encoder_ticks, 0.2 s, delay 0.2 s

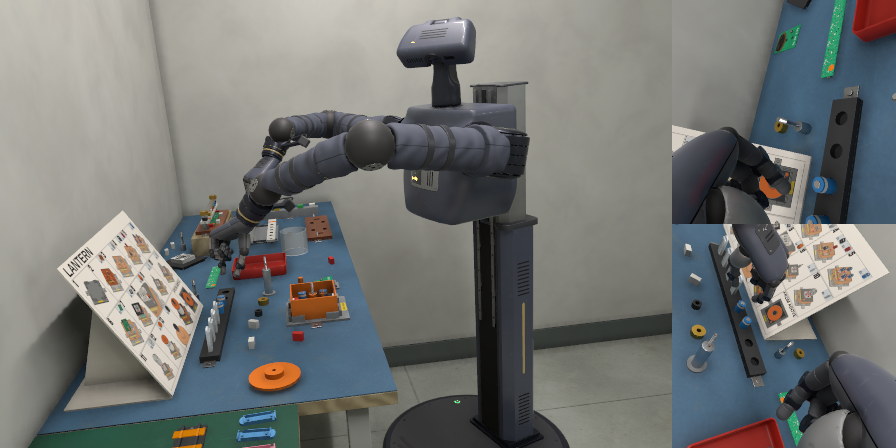R joints 122 82 -114 128 84 -59 23, 450 -288 191, 1 0 -100, 91 42 1, 14, tips 15 27 124, 16 68 125, 6 43 74, -10 40 66, -22 39 60. L joints 102 7 -116 80 77 -36 18, 617 -84 106, 28 16 -95, -47 88 1, 18, tips 15 -24 124, 15 -70 125, 6 -43 74, -10 -40 67, -21 -39 59. Torso joints 637. Base. Camera 904 1241 555, -38 -89 -26, -91 41 -9
3438,2983,747,3500,3005,1382,2313,14,15,27,124,16,68,125,6,43,74,-10,40,66,-22,39,60,3213,2127,734,2954,2925,1634,2252,18,15,-24,124,15,-70,125,6,-43,74,-10,-40,67,-21,-39,59,637,0,0,2048

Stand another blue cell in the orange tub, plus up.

3440,2983,749,3498,3008,1376,2308,14,15,27,124,15,67,125,6,43,74,-10,40,66,-21,39,59,3184,2075,733,2876,2944,1655,2194,18,15,-23,124,15,-70,125,6,-43,74,-10,-41,66,-21,-39,59,636,0,0,2048
